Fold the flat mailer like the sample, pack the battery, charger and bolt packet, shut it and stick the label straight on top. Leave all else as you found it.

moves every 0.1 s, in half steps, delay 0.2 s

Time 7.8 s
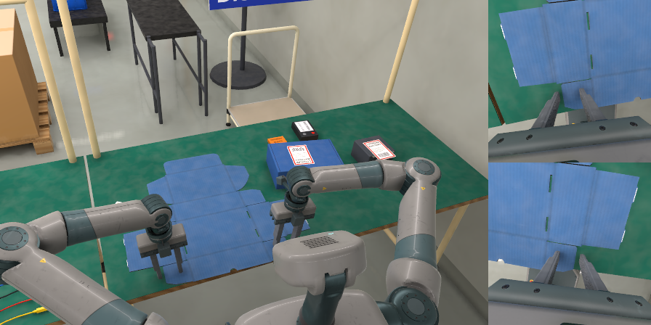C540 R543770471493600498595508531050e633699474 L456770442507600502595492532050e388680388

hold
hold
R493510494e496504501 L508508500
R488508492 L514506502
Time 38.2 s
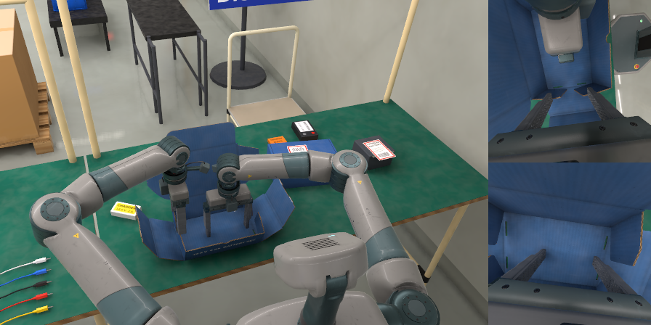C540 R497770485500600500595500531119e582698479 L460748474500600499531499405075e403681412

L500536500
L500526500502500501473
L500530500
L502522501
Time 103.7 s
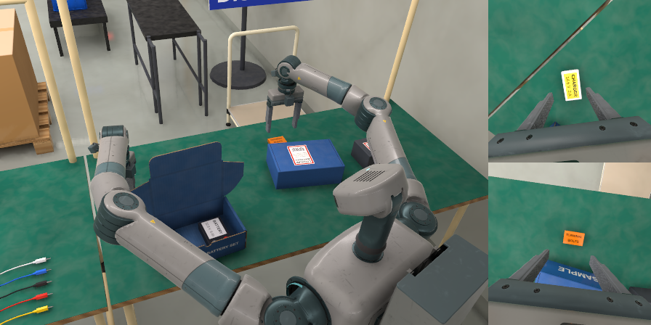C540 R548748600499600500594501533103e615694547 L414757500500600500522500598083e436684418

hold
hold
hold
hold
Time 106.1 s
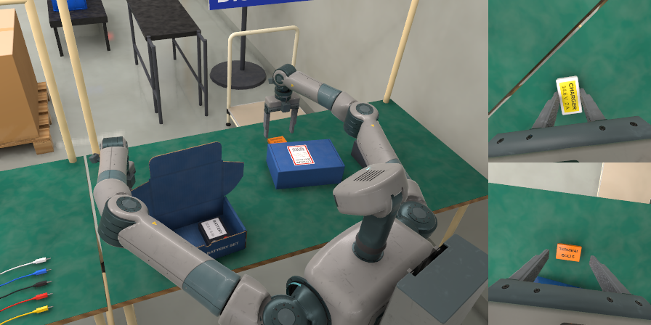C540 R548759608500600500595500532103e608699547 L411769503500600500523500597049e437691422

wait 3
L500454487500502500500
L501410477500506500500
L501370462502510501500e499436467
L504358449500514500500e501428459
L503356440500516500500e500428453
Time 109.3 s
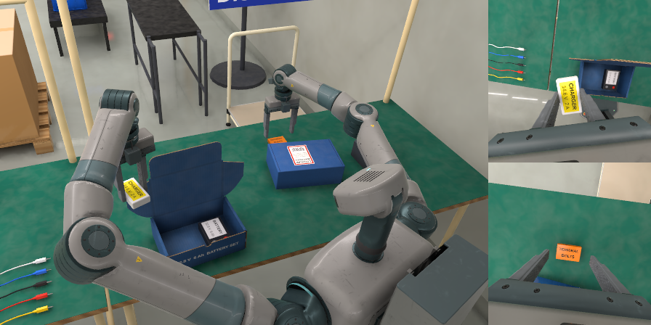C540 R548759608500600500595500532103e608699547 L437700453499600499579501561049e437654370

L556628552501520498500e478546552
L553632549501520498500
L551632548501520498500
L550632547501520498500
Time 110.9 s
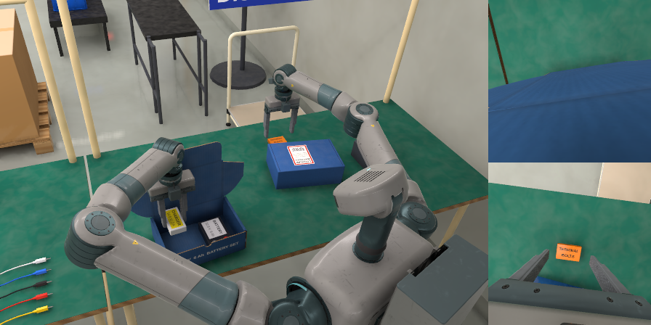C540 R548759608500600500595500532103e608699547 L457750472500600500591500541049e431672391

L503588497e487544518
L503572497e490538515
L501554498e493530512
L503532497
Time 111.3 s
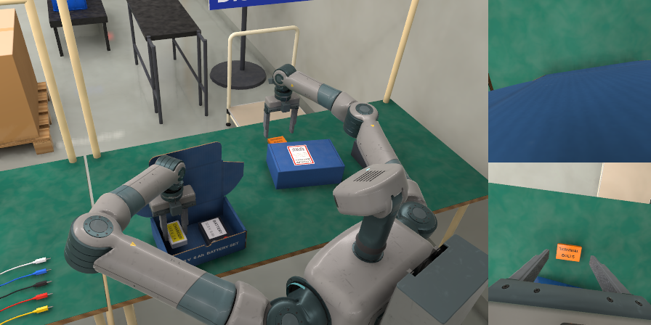C540 R547759608500600500595500532103e608699547 L457765472500600500591500541049e429678394

L501516498
hold
hold
hold
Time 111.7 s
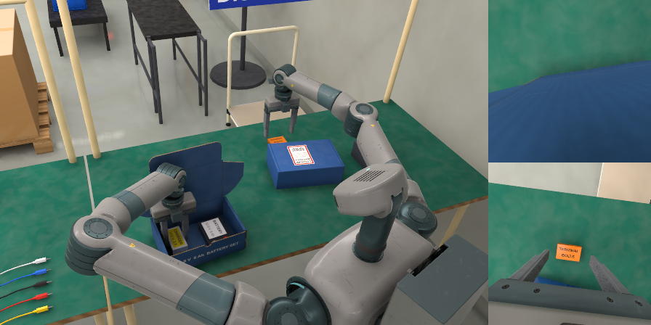C540 R548759608500600500595500532103e608699547 L457768472500600500591500541049e428680394

L501498498
hold
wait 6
R503502497500500500483 L501498498500500500510
R500528497 L501498498500500500509
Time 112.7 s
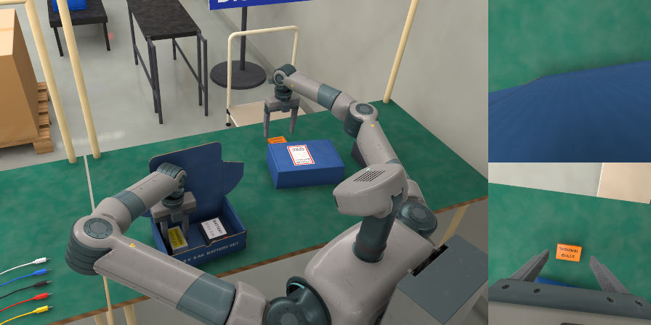C540 R548759608500600500595500532103e608699547 L457768472500600500591500541049e428680394

R498556496500500500496
R498562496
R500550497 L501492498
L500460497
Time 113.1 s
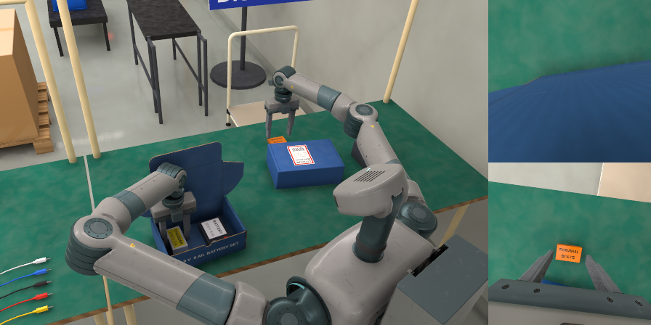C540 R547764608500600500595500532082e608703548 L457768472500600500591500541058e428680394

L500420497500498500505
L500384497
L498368496500498500508e518442484
L490370487500500500500e518444476
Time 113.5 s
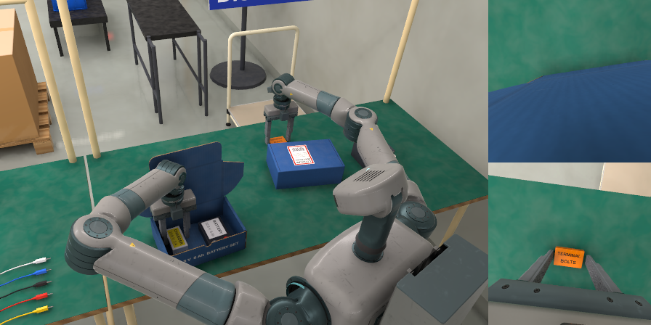C540 R547769608500600500595500532082e609704548 L457764472500600500591500541060e429678393

L478382474e512452463
L456412447e499476439
R500498497 L435442422e487498416
L419466403e480516397
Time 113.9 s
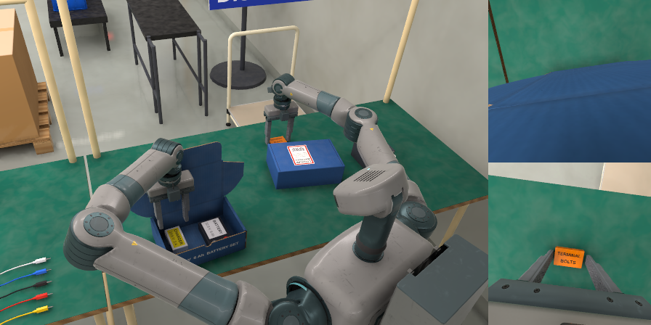C540 R547769608500600500595500532082e609704548 L456744471500600500591500542068e431670389

L411476397e481524392
L410480396e483528392
L411480394e488530396
L411480394e491532401
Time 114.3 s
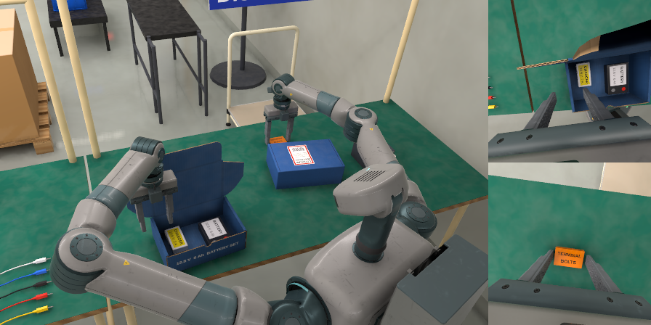C540 R547769608500600500595500532082e609705548 L443736456500600500591500542068e428671369

L415482400e495532410
L438486427
L465492458
hold
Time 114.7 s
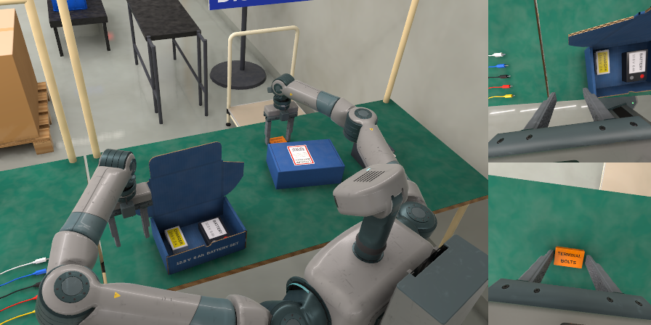C540 R547769608500600500595500532082e609705548 L430733442500600500591499542068e427675357

hold
hold
hold
R503498497500500500497
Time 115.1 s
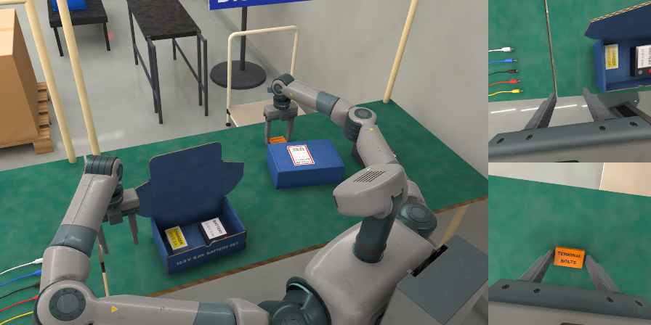C540 R547769608500600500595500532082e608705548 L426733437500600500591500542068e427677352

hold
R501498498500500500497
R501498498
R501498498500500500497
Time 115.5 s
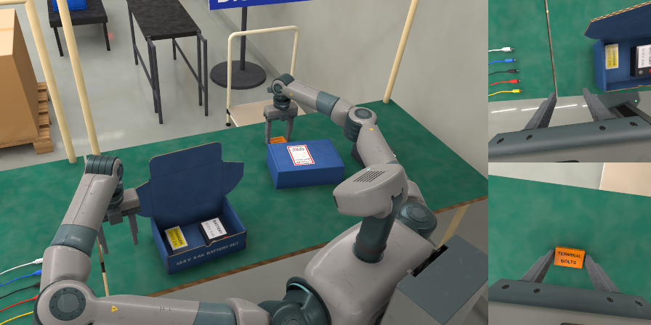C540 R547769608500600500595500532079e609705548 L426733437500600500591500542068e427677352

hold
R501498498500500500497
hold
R501498498502500501497
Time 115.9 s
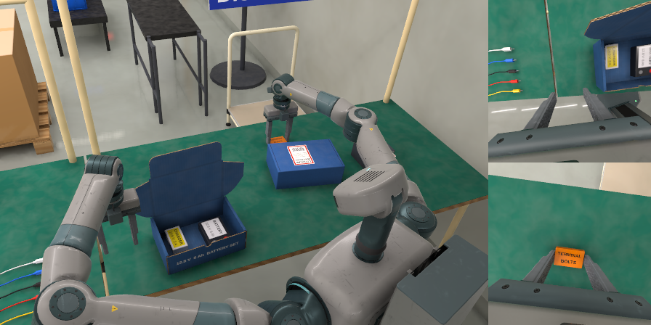C540 R547769608500600500595500532070e608705548 L426733437500600500591500542068e427677352

hold
hold
R503498497500500500500
hold
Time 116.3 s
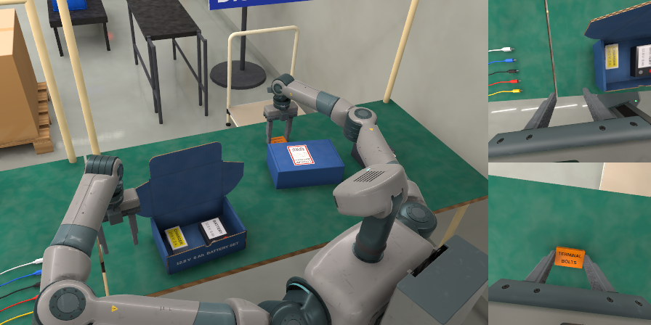C540 R547769608500600500595500532069e609705548 L426733437500600500591500542068e427677352

hold
R502454486 L498504459500500500496
R502412473 L494508420500500500492
R503374453 L491512386
R503362434500498500500 L491512377
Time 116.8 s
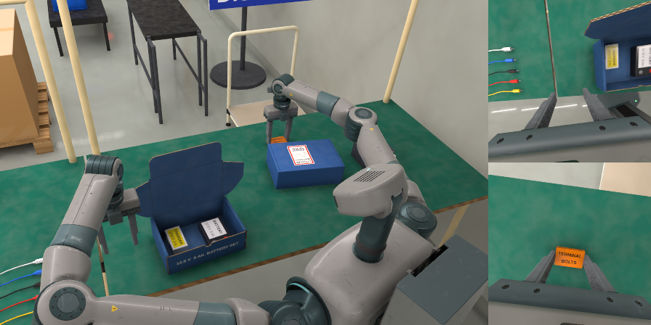C540 R547767607500600500595500532069e610702548 L425733435500600500591500542060e427678348

R503366424 L495508410
R503372419 L498504449
R503386406
R508404391497498500500
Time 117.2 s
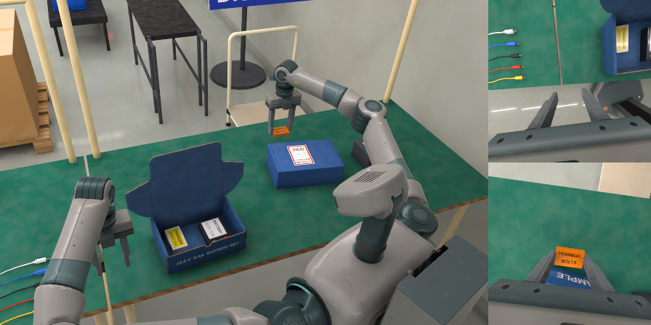C540 R547746597500600501594500533069e616692547 L424735418500600501591500542060e429686334

R506432372e552468491
R506458359499496502500e552476494
R505478350
R506492346498498499500
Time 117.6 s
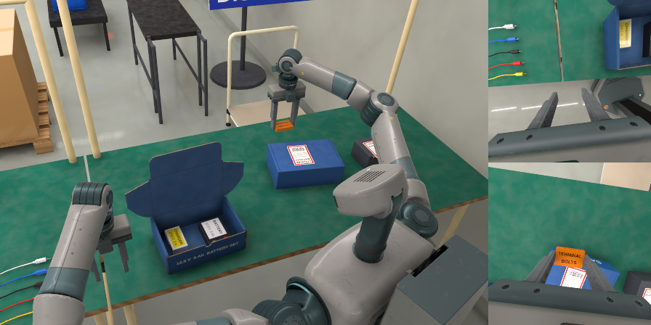C540 R548732581500600501594500534069e624686546 L424735416500600500591500542060e429686333

R505498345
R506502343496498499500
R505500345497498500500
R508500345e505482494
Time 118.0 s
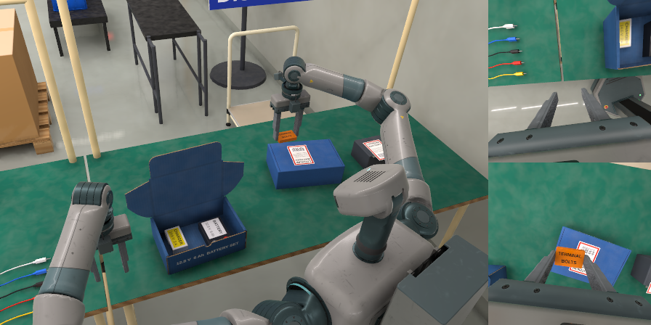C540 R548730557500600501594499535069e630684545 L424735416500600500591500542060e429686334

R506500346497498500500
R505500345
R505500345
R503500344497498500500
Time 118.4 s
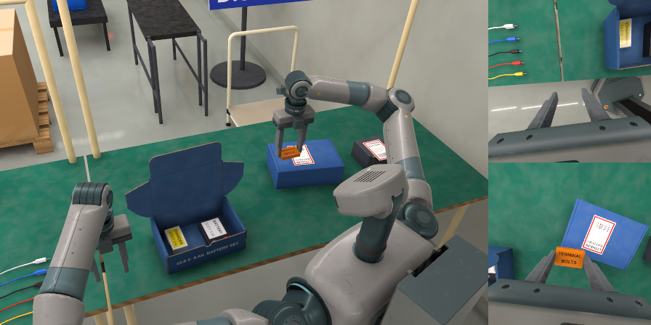C540 R549730533500600502593500536069e630681544 L424735416500600500591500542060e429686334

R503500344e454464490
R499500345497496500500e441458487
R478500351e416452482
R454500362e389456477
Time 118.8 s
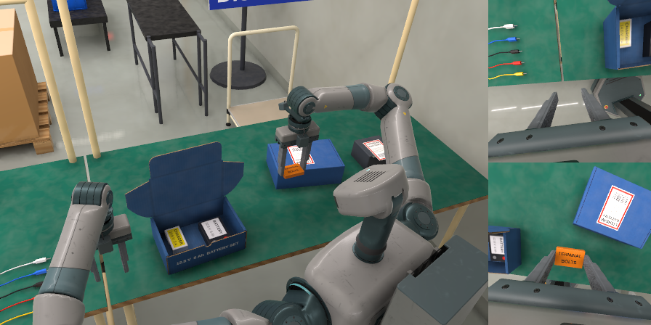C540 R549730510500600501593500537069e624676542 L424735416500600500591500542060e429686334

R419500382e365460471
R392500404497498500500e354470466
R374500423e349478459
R366500432497496500500e353486455
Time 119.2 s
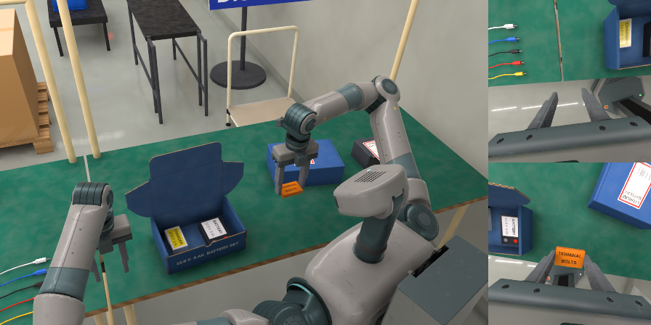C540 R543730491500600501593500538069e612670540 L424735416500600500591500542060e429686334

R362500437
R361500438
R360500440 L503498500
R361498441500498503500e370502430
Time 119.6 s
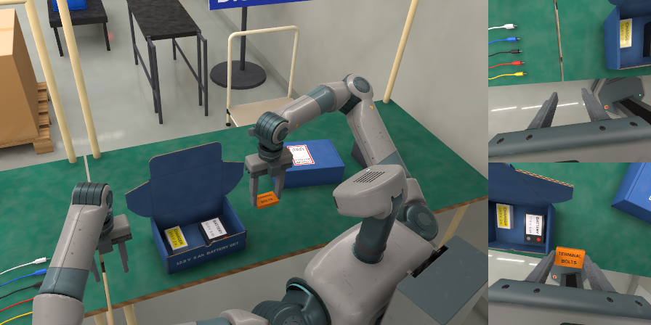C540 R520730479501600500592499539069e583666530 L424735416500600500591500542060e429686334

R360498443e376502424
R361502441e381506418
R363512442500498503500e383516415
R366528445
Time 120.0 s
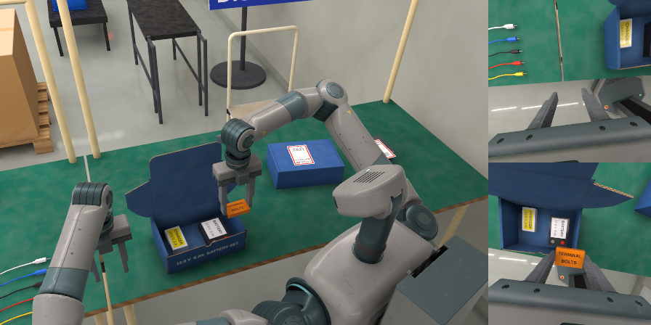C540 R498730469501600500592499540069e563666519 L424735416500600500591500542060e429686334

R382558451500496503500
R403580460
R438570474
R466544487
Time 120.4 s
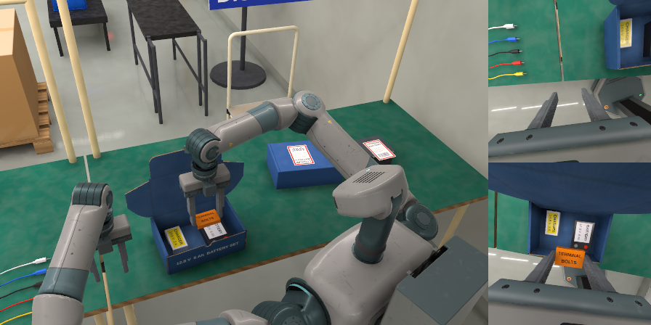C540 R480734462501600500591499541069e550670509 L424735416500600500591500542060e429686334

hold
hold
hold
R503498500
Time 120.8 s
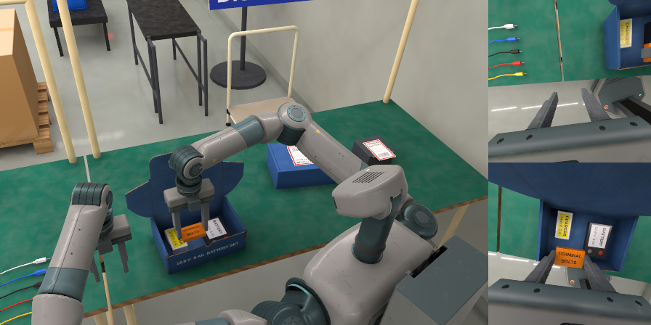C540 R471743458501600500591499542069e543676505 L424735416500600500591500542060e429686334

hold
hold
R504498501 L504496501
R506498502
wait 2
